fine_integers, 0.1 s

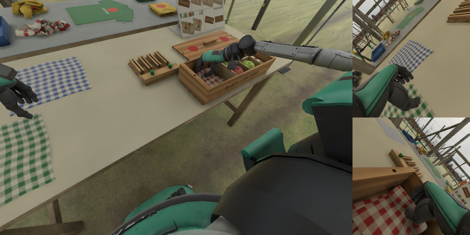R 513 -464 45, 20 1 -98, 84 52 17, 22, tips 15 28 124, 21 65 125, 4 65 125, -12 67 121, -28 68 109. L 568 185 101, -1 0 -100, -99 15 1, 51, tips 15 -14 124, 21 -80 126, 4 -80 125, -13 -81 122, -27 -83 110. Base. Head -32 49. Camera 123 -41 454, 46 -35 -82, -52 -85 7
51306,-46419,4492,14575,25882,1535,2202,1479,2811,12420,2105,6518,12511,367,6509,12482,-1215,6728,12083,-2789,6776,10903,56844,18524,10099,20402,-23818,-60,5142,1457,-1384,12422,2114,-8016,12560,389,-8035,12549,-1289,-8077,12189,-2717,-8313,10955,0,0,0,-5507,8489

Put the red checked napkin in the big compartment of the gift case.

51983,-46295,5080,14252,25321,1985,2279,1489,2777,12425,2103,6543,12480,370,6495,12480,-1302,7107,12107,-2779,6763,10900,56890,18541,10057,20399,-23814,-64,5189,1468,-1358,12422,2110,-8071,12560,393,-8044,12546,-1286,-8097,12191,-2705,-8311,10956,5,-12,1,-5485,8489
